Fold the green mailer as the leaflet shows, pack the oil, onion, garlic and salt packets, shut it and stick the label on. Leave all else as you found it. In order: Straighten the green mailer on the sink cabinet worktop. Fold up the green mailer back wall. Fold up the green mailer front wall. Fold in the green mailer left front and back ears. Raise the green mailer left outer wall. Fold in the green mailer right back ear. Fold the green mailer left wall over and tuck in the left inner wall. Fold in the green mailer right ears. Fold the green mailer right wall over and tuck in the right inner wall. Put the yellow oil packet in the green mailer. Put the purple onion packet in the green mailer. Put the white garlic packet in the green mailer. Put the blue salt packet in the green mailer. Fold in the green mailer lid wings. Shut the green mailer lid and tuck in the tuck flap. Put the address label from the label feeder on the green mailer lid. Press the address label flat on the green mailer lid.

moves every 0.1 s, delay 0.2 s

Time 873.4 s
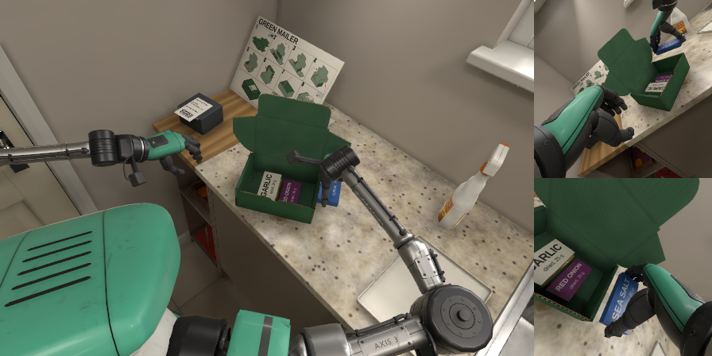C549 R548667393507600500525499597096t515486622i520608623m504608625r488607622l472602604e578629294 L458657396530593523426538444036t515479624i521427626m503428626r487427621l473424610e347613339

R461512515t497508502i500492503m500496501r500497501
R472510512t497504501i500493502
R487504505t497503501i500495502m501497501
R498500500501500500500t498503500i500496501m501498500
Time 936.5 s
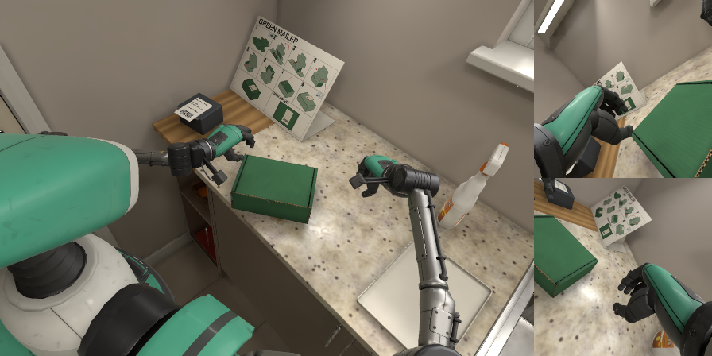C549 R570655383499598517496483598025t515526624i521566625m504567626r487567622l473570609e559620268 L494662415540582542446557439028t515475624i521432625m504431625r488430621l472429609e377646391

L484502511504499498500
L467505523508497496500
L459506528509497495500
L459506528509497495500
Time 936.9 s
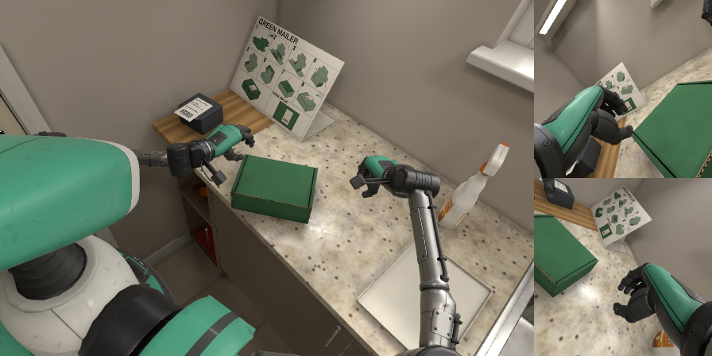C549 R571655382499598517496482598025t515526624i521566625m504567626r487567622l473570609e560620268 L490662418541579545448561440028t515475624i521432625m504431625r488430621l472429609e369645389

L461506527509497495500e467484487
L463506526509497495500
L463506527509497496500
L461506528510496496500
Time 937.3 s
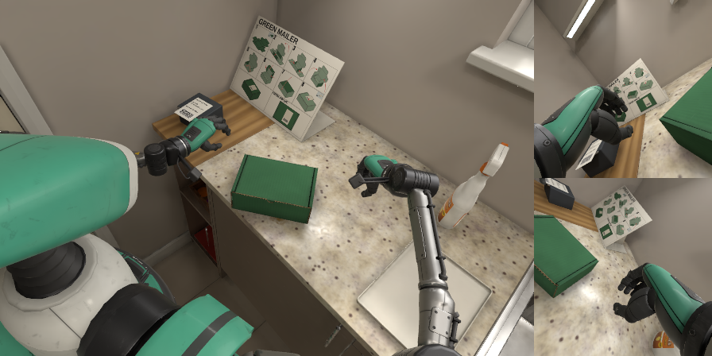C549 R570655382499598517496483598025t515526624i521566625m504567626r487567622l473570609e560620268 L473664431545569557456573447028t515475624i521432625m504431625r488430621l472429609e354639383

L461506527510496495500
L462507526509497495500
L462508527508497495500
L463510527508497496500
